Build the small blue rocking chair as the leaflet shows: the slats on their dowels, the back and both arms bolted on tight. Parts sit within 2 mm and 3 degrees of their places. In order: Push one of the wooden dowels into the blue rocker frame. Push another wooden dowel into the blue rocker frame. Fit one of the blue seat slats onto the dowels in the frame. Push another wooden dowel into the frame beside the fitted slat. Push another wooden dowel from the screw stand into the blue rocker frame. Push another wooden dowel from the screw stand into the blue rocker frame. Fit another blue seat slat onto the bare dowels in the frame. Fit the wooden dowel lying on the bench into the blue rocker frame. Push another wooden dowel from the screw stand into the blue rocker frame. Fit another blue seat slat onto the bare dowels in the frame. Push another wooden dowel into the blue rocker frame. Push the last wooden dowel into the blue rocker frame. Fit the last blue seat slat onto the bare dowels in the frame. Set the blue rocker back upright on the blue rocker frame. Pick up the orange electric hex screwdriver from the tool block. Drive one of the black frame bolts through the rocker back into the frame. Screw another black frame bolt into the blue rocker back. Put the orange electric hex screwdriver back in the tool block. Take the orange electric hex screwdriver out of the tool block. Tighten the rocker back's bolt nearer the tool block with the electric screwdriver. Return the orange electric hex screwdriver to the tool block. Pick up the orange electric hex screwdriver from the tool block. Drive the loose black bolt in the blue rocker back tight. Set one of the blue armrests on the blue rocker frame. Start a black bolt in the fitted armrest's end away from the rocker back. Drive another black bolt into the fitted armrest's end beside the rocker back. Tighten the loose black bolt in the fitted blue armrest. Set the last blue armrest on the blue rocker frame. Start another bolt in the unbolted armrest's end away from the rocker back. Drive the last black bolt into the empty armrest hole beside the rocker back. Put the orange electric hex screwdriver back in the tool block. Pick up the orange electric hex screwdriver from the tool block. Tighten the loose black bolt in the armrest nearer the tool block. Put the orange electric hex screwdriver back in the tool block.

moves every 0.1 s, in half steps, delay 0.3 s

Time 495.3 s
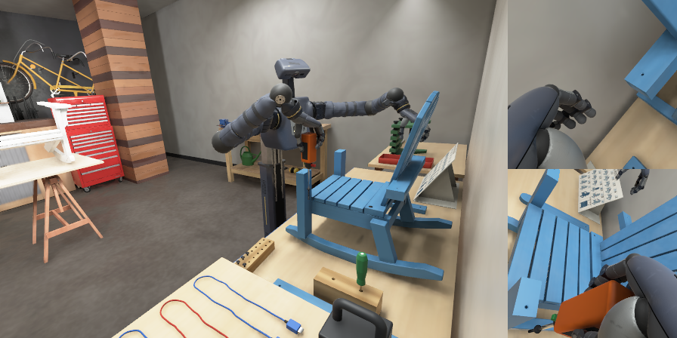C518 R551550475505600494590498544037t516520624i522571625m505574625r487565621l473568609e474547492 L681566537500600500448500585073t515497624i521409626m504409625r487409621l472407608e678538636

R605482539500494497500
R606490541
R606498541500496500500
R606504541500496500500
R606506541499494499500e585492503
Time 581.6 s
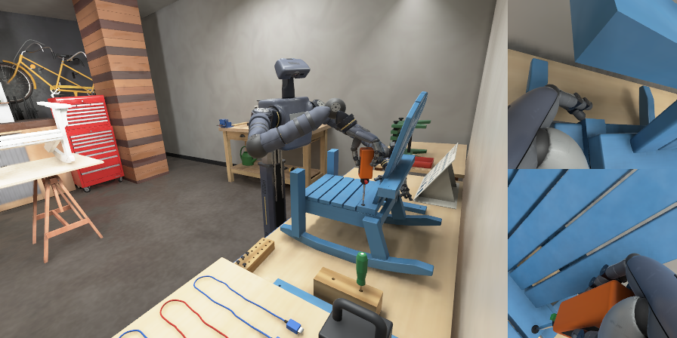C518 R595568461500599489595497470037t517521625i521572626m504573625r487564621l473568609e499552486 L647615510431540440428464559096t518522619i521396625m504403626r483360603l463380588e665578633

Rt493529490i500481495r500504501
R500498500500496497500t491530490i500479495
Rt491531489i500478494m500487496
R501498501500496500500t490530489
Rt489530489i500479494
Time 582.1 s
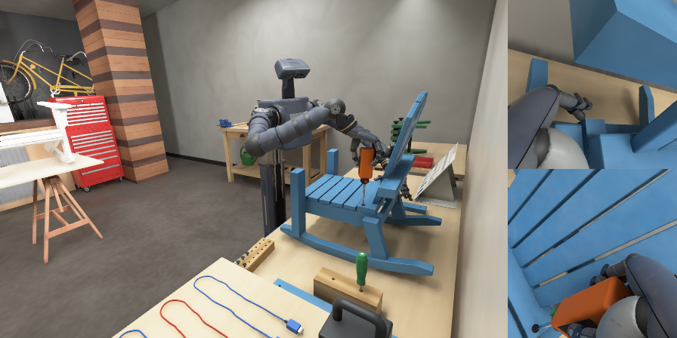C518 R594568461502599489599496484036t522523624i521574626m504573625r487563621l473568609e498551486 L647615510431540440428464559096t518523619i521396625m504403626r483360603l463380588e665578633

Rt488529490m501487496
R500498500500494500500
R500498500500486500500t487528491
R500498500500478500500t486527491i500480495
R499498501500472500500
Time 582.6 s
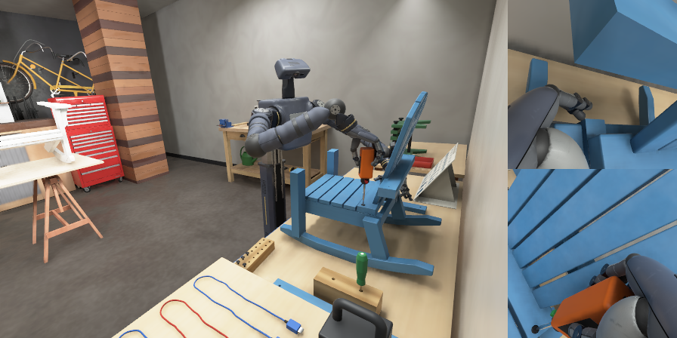C518 R594568461502599489599497485036t522523624i521574626m503573625r487563621l473568609e499551486 L647615510431540440428464559096t518523619i521396625m504403626r483360603l463380588e665578633

R499498501500472500500t484526491m501489496
R500498500500480500500t484525491i500480495
Ri500481495m501491497r501499500
R501500501m501492497r501497499
Rt484526491i501480495
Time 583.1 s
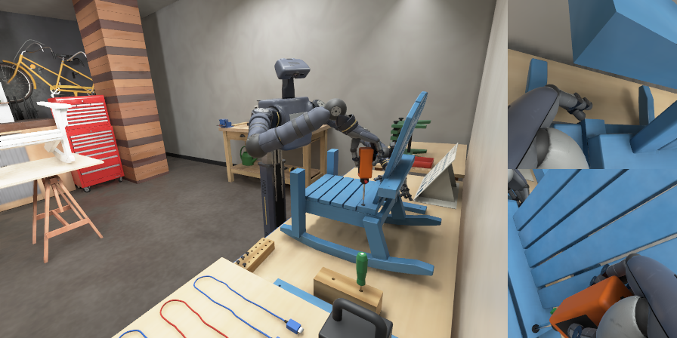C518 R594568461503599490600497502035t522522624i520574626m503571625r487566621l473568609e500551486 L647615510431540440428464559096t518523619i521396625m504403626r483360603l463380588e665578633

Rt484529490i501479495m501491497r501497499
R500498500500506500500t484530489
R501498499500518500500
R501498499499524499500
R503498500499524499500t486530489i501480495
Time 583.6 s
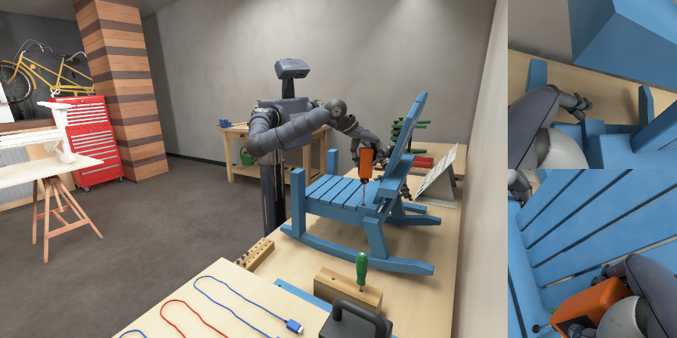C518 R594568462503599490600497500035t521522624i520574626m503571625r487565621l473568609e500551486 L647615510431540440428464559096t518523619i521396625m504403626r483360603l463380588e665578633

R501498501500524500500
R501498501500524500500t489529490i501483496
R500498500500514500500t492528491i500485496m501491497r501495499
R500498500499504501500t494528491i500487496
Rt495527492i500488497m501492497
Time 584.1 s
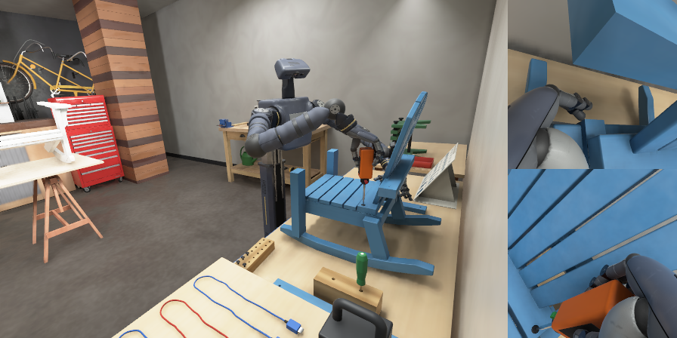C518 R595568461501599489597496475036t512520624i521571626m504572625r487568622l473568609e499551486 L647615510431540440428464559096t518523618i521396625m504403626r483360603l463380588e665578633

Rt496526492i500489497r500494498
R500496500501500501500t497528491i500488497
R500484500 L503492503
R500468500t498531490i500486496m500491497 L506482508
R500458500t501532490i499486496m500489497 L521474521e516474521
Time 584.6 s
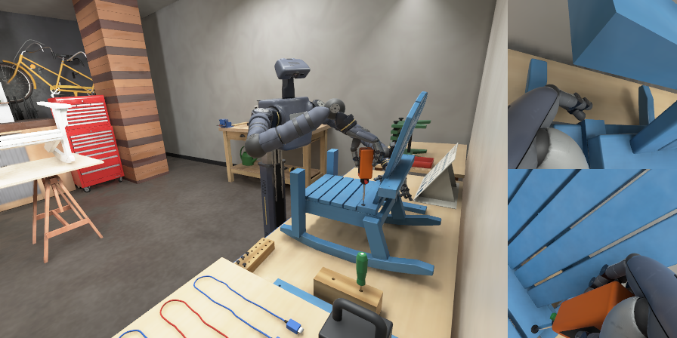C518 R595568461500599489596497472037t511520624i522571625m505572625r487569622l473568609e499551486 L647615510431540440428464559096t518523618i521396625m504403626r483360603l463380588e665578633

R500464503t506532490i499485496m499487496 L537470534
R500476503t507532490 L547468541
Rt508532490 L547468541
L541472535
L531478528
